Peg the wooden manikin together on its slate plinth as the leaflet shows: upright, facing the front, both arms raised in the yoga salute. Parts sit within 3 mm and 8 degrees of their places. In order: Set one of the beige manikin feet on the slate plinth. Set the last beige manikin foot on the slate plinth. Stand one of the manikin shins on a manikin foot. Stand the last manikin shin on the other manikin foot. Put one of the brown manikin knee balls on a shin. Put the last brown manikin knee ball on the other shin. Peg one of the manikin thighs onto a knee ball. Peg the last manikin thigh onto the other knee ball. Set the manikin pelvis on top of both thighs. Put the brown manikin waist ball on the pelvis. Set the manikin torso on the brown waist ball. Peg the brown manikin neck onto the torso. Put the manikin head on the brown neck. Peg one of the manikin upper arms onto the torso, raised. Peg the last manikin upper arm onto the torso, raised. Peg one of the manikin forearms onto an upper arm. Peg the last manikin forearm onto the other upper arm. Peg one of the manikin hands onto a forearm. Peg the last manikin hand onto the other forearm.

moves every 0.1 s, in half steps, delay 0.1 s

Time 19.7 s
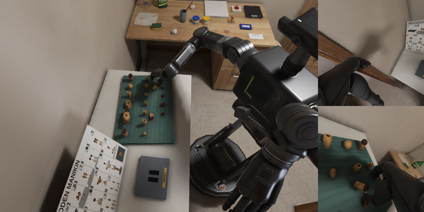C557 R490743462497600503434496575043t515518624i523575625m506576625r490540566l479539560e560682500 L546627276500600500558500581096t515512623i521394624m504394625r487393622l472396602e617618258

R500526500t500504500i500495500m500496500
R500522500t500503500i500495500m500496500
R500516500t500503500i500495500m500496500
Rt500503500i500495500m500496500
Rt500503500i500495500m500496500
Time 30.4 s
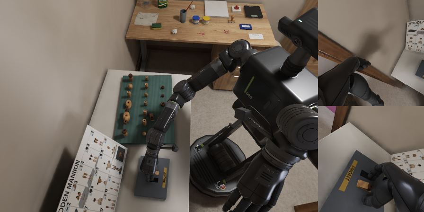C557 R486750318495600498475497403050t515512624i524576625m506576626r490540566l478540558e529700411 L546627276500600500558500581096t515512623i521394624m504394625r487393622l472396602e617618258

hold
R501484502t500505500
R502460504500496500500l500499501
R501426506498488501500t500502500
R502402513498478501500
R500386518500470500500e463448512
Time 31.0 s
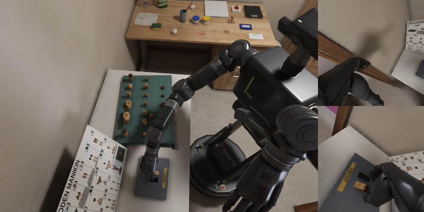C557 R486743318496600498478497402044t515518624i524577625m506576626r490540566l479539560e527698412 L546627276500600500558500581096t515512623i521394624m504394625r487393622l472396602e617618258

R499382521501466497500t500499500
R498384519501462497500
R500390518499460498500
R501398520499460498500
R502404521499462498500
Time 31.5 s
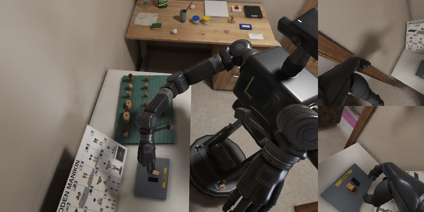C557 R486715322497600496508497400045t515517624i524577625m506576626r490540566l479539560e519685414 L546627276500600500558500581096t515512623i521394624m504394625r487393622l472396602e617618258

R502408526499462498500
R505414531502462499500
R507426546502462499500
R511440557502460499500
R514466572501460497500
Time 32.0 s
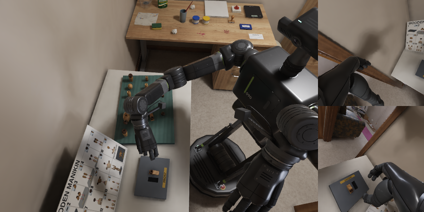C557 R486693329499600496541497409045t515517624i524577625m506576626r490540566l479539560e515672411 L546627276500600500558500581096t515512623i521394624m504394625r487393622l472396602e617618258

R518492576501462497500
R519516578501462497500
R518532576502462499500
R518544572502462499500e500522540
R518548567502462499500e498512546
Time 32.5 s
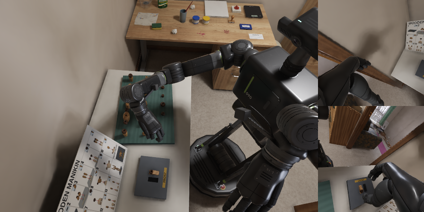C557 R490692347501600496569496428045t515517624i524577625m506576626r490540566l479539560e514673420 L546627276500600500558500581096t515512623i521394624m504394625r487393622l472396602e617618258

R517552565502460499500e497500547
R514552564502460499500e497492547
R511552566501462497500e497492544
R507554568501462497500e498490541
R504556570500462500500e498492537
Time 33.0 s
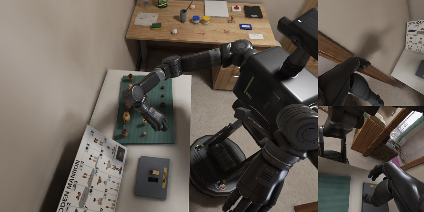C557 R494705363502600497589497455045t515517624i524577625m506576626r490540566l479539560e513674432 L546627276500600500558500581096t515512623i521394624m504394625r487393622l472396602e617618258

R500556572500462500500e501494533
R495560574502462499500e500490527
R486564574502462499500e498486519
R475566575502462499500e498486510
R465568578500462500500
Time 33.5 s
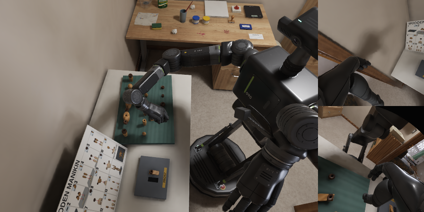C557 R493721381504600499599496488045t515517624i524577625m506576626r490540566l479539560e513671440 L546627276500600500558500581096t515512623i521394624m504394625r487393622l472396602e617618258

R463568573500466500500
R467568564500472500500
R476558546501478502500
R486544530501486502500
R495526512501492502500
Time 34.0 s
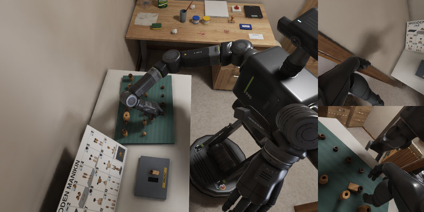C557 R484738398505600500599495515045t515517624i524577625m506576626r490540566l479539560e514674439 L546627276500600500558500581096t515512623i521394624m504394625r487393622l472396602e617618258

hold
hold
R501498502
R501498502
R501502502t500504500i500496500m500496500
R502512499500502500500t500505500i500495500m500494500
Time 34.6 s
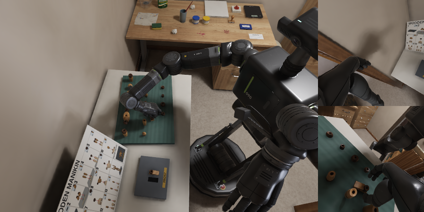C557 R483742400504600500598496518045t515517624i524576625m506576626r490540566l479539560e514676438 L546627276500600500558500581096t515512623i521394624m504394625r487393622l472396602e617618258

R502522499502504499500
R502526499502504499500t500504500i500496500m500494500
R503526501501504502500t500504500i500496500m500494500
R503520501i500496500m500494500
R501514502t500504500i500496500m500494500
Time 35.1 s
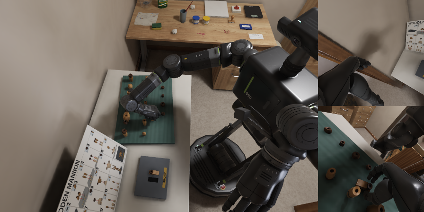C557 R483748399504600501599496515029t515524624i524569625m506566626r490540566l479539560e514678435 L546627276500600500558500581096t515512623i521394624m504394625r487393622l472396602e617618258

Rt500504500i500496500m500494500
Rt500504500i500496500m500494500
Rt500504500i500495500m500494499
Rt499500500i500495500m500499499
Ri500495500
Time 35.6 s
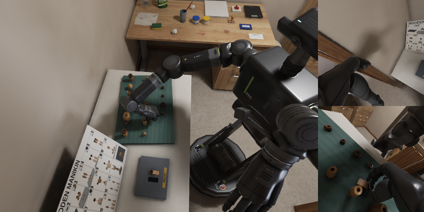C557 R483749399504600501599496515018t516527625i524562625m506559626r490540566l479539560e515679435 L546627276500600500558500581096t515512623i521394624m504394625r487393622l472396602e617618258

Ri500495500
Ri500495500
Rt500503500i500499500
Rt501509498i499498499m500497499r500500499l500500499
Rt502515497i499496498m500495498r500500497l501500497
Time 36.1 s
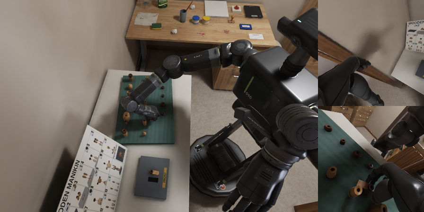C557 R483749399504600501599496515017t515527625i524558626m506559625r490540566l479539560e515679435 L546627276500600500558500581096t515512623i521394624m504394625r487393622l472396602e617618258

Rt502516495i499493497m500493497
R503498501t501514496r500500497l501501497
R503492501t501515496i498492497m499492497r500500497l501501497
R503478501r500500497
R502456499500506500500r500500497l500500498e494478514
